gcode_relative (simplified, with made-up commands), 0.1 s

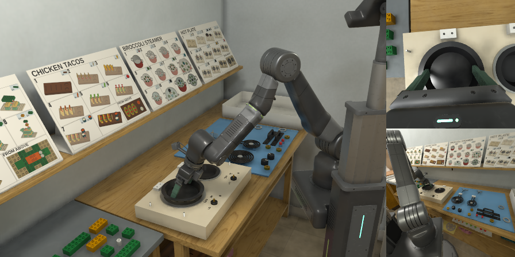R -19 605 91, 21 35 -91, 86 -50 0, 106. Base. Camera -1192 588 830, 92 -3 -39, -4 -100 -3

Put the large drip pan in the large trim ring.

G91 G1 X0.0 Y0.0 Z-5.3 A0.0 B0.0 C0.0 S110.0
